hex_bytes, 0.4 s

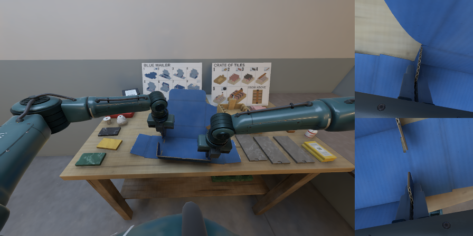R 132 422 304, 3 97 25, 100 -1 -9, 2. L -67 415 424, 2 98 22, 99 0 -10, 2. Base. Head 6 37. Camera 455, 0 60 80, 100 0 0

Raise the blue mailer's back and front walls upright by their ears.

84B80286480B4907EAFF976D808833804B727FCFF9800800800800800
